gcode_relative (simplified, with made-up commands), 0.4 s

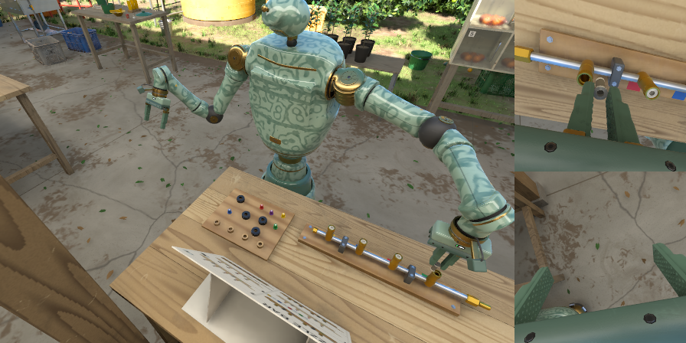R 409 -501 143, 48 0 -88, 0 -100 0, 110. L 400 682 153, 0 -1 -100, 11 -99 1, 15. Base. Camera 967 521 791, -59 -45 -67, -60 80 0

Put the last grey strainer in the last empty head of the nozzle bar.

T2 G91 G1 X-6.3 Y16.0 Z-2.7 A0.0 B0.0 C0.0 S12.1
